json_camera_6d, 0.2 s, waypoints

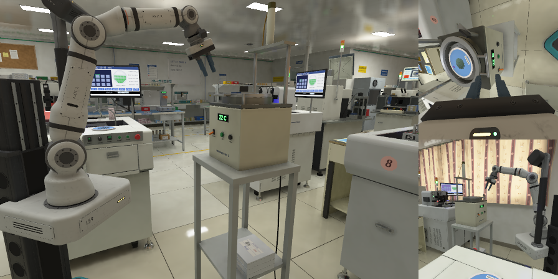R 0 -294 986, 39 84 37, -80 51 -31, 32. Camera 868, 1 -98 -21
{"arm": {"position": [0.000, -0.294, 0.986], "rotation": [0.450, 0.178, -0.875, -0.804, 0.508, -0.310], "gripper": 0.032}}

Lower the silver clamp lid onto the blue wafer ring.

{"arm": {"position": [-0.004, -0.303, 0.982], "rotation": [0.450, 0.178, -0.875, -0.805, 0.506, -0.311], "gripper": 0.032}}
